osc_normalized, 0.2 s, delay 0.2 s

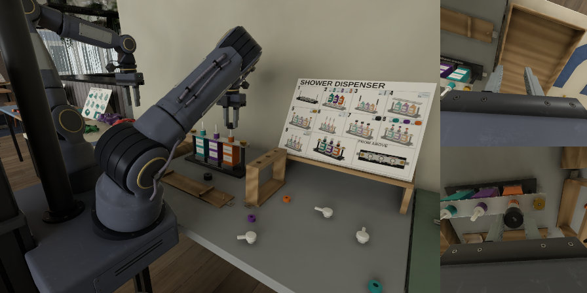R 573 -57 201, -1 0 -100, 0 -100 0, 33. L 373 298 280, 0 0 -100, -19 98 0, 38. Base. Camera -163 -608 444, 72 60 -35, 63 -77 -2

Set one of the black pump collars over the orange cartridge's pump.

[-0.001, -0.002, -0.032, 0.000, 0.000, 0.000, 0.61, 0.000, 0.000, 0.000, 0.000, 0.000, 0.000, 0.31, 0.000, 0.000, 0.000]
